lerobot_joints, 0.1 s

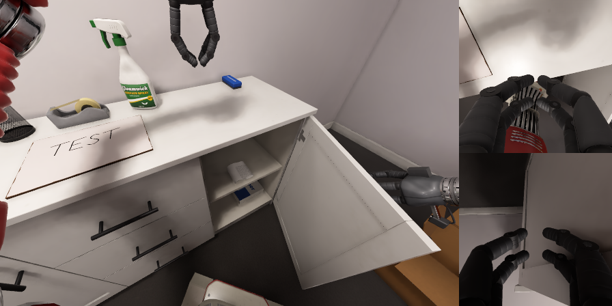R joints 114 81 -110 119 93 -37 -101, 561 -303 725, 48 47 -74, -70 71 -1, 20, tips 19 -18 147, 18 18 147, -18 18 147, -18 -18 147. L joints 136 34 -85 79 -68 115 -9, 563 206 1030, 0 0 -100, 50 -87 0, 4, tips 18 10 147, 18 -10 147, -18 -10 147, -18 10 147. Torso joints 197. Head 16 44. Camera 190 23 1119, 69 20 -70, 28 -96 0
{"right_j1.pos": 114.2, "right_j2.pos": 81.2, "right_j3.pos": -109.5, "right_j4.pos": 118.9, "right_j5.pos": 92.7, "right_j6.pos": -37.2, "right_j7.pos": -101.0, "right_grip.pos": 16, "right_thumb_x.pos": 18.5, "right_thumb_y.pos": -18.2, "right_thumb_z.pos": 146.8, "right_index_x.pos": 18.4, "right_index_y.pos": 17.9, "right_index_z.pos": 146.6, "right_middle_x.pos": -18.4, "right_middle_y.pos": 17.6, "right_middle_z.pos": 146.8, "right_ring_x.pos": -18.4, "right_ring_y.pos": -17.8, "right_ring_z.pos": 146.8, "left_j1.pos": 136.3, "left_j2.pos": 34.0, "left_j3.pos": -85.4, "left_j4.pos": 79.0, "left_j5.pos": -67.6, "left_j6.pos": 115.1, "left_j7.pos": -9.2, "left_grip.pos": 3, "left_thumb_x.pos": 18.0, "left_thumb_y.pos": 9.9, "left_thumb_z.pos": 147.1, "left_index_x.pos": 18.4, "left_index_y.pos": -9.9, "left_index_z.pos": 146.9, "left_middle_x.pos": -18.4, "left_middle_y.pos": -10.1, "left_middle_z.pos": 146.6, "left_ring_x.pos": -18.4, "left_ring_y.pos": 10.2, "left_ring_z.pos": 146.6, "t1.pos": 197.2, "pan.pos": 16.0, "tilt.pos": 44.1}

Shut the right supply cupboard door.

{"right_j1.pos": 112.3, "right_j2.pos": 80.2, "right_j3.pos": -109.3, "right_j4.pos": 125.8, "right_j5.pos": 81.2, "right_j6.pos": -34.9, "right_j7.pos": -87.5, "right_grip.pos": 16, "right_thumb_x.pos": 18.5, "right_thumb_y.pos": -18.8, "right_thumb_z.pos": 146.5, "right_index_x.pos": 18.4, "right_index_y.pos": 18.5, "right_index_z.pos": 146.9, "right_middle_x.pos": -18.4, "right_middle_y.pos": 17.6, "right_middle_z.pos": 146.9, "right_ring_x.pos": -18.4, "right_ring_y.pos": -17.7, "right_ring_z.pos": 147.0, "left_j1.pos": 136.1, "left_j2.pos": 34.0, "left_j3.pos": -85.5, "left_j4.pos": 79.1, "left_j5.pos": -67.6, "left_j6.pos": 115.0, "left_j7.pos": -9.2, "left_grip.pos": 3, "left_thumb_x.pos": 17.9, "left_thumb_y.pos": 10.4, "left_thumb_z.pos": 147.2, "left_index_x.pos": 18.4, "left_index_y.pos": -9.3, "left_index_z.pos": 146.6, "left_middle_x.pos": -18.4, "left_middle_y.pos": -10.2, "left_middle_z.pos": 146.5, "left_ring_x.pos": -18.4, "left_ring_y.pos": 10.2, "left_ring_z.pos": 146.9, "t1.pos": 198.1, "pan.pos": 16.0, "tilt.pos": 44.1}
